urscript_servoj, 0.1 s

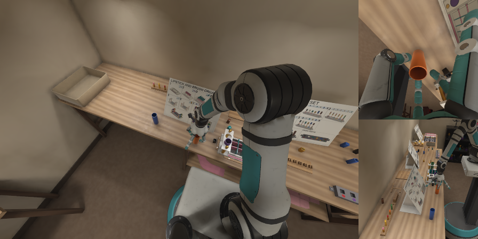R joints -34 30 123 1 26 124, 413 245 897, 0 0 -100, 0 -100 0, 58, tips 0 -37 146, 112 -37 130, 22 30 147, -22 30 147, -111 -36 131. Torso joints 742. Base. Camera 8 214 1676, 52 20 -83, 36 -93 0
servoj([-0.6011, 0.5320, 2.1477, 0.0156, 0.4608, 2.1568])
rq_move(161)
set_thumb([0.000, -0.037, 0.146])
set_index([0.112, -0.037, 0.130])
set_middle([0.022, 0.030, 0.147])
set_ring([-0.022, 0.030, 0.147])
set_little([-0.111, -0.036, 0.131])
set_torso([0.742])
set_base([0.000, 0.000, 0.0000])

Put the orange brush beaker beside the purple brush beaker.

rq_move(175)
set_thumb([0.000, -0.034, 0.146])
set_middle([0.019, 0.026, 0.147])
set_ring([-0.019, 0.027, 0.147])
set_little([-0.113, -0.037, 0.129])
set_base([0.000, 0.000, -0.0001])
